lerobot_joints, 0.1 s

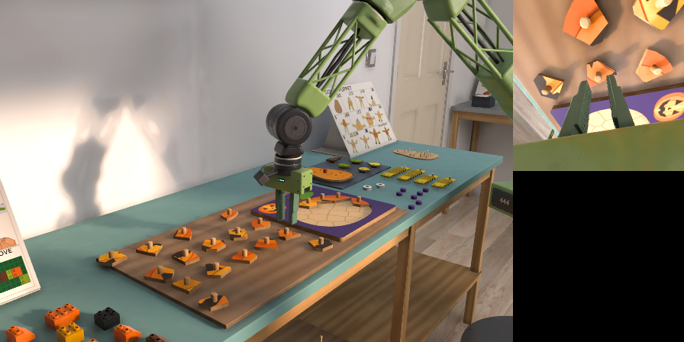R joints 1 44 99 0 38 -36, 887 -18 46, 0 0 -100, 56 -83 0, 25. Torso joints 557. Base. Camera 1290 1028 497, -29 -92 -28, -95 30 0
{"j1.pos": 1.3, "j2.pos": 43.7, "j3.pos": 98.7, "j4.pos": 0.1, "j5.pos": 37.7, "j6.pos": -35.5, "grip.pos": 24, "t1.pos": 556.7, "forward.pos": 0.0, "left.pos": 0.0, "turn_left.pos": 0.0}

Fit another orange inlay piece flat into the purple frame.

{"j1.pos": 1.3, "j2.pos": 43.9, "j3.pos": 98.7, "j4.pos": 0.2, "j5.pos": 37.4, "j6.pos": -35.7, "grip.pos": 24, "t1.pos": 556.6, "forward.pos": 0.0, "left.pos": -0.1, "turn_left.pos": 0.0}
